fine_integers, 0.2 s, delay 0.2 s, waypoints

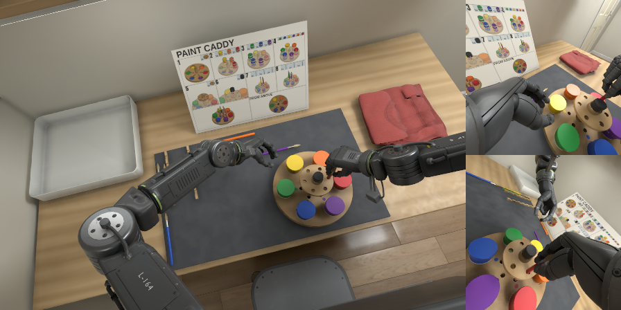R 404 -104 150, 2 8 -100, 76 64 7, 0, tips 14 30 105, 21 44 106, 5 39 105, -8 35 51, -18 34 46. L 483 45 144, -47 -55 -69, -87 45 23, 20, tips 12 -23 105, 20 -56 106, 6 -55 106, -8 -33 56, -18 -33 50. Base. Camera 195 154 894, 40 0 -91, -22 -97 -9
40422,-10385,15044,-13166,-28280,-1263,0,1354,3005,10459,2055,4434,10602,526,3916,10497,-814,3451,5089,-1774,3385,4602,48302,4472,14420,13161,-19442,2718,2032,1242,-2252,10454,2040,-5557,10556,558,-5532,10558,-844,-3336,5551,-1812,-3256,5016,0,0,0

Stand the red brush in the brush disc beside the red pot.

40478,-10419,13970,-13164,-28260,-1305,0,1261,3449,10338,1975,4080,10486,492,3808,10414,-871,3473,5020,-1823,3385,4604,48288,4499,14431,13109,-19411,2692,1988,1248,-2209,10448,2036,-5510,10551,556,-5538,10555,-849,-3333,5545,-1792,-3249,5016,-16,-19,-6
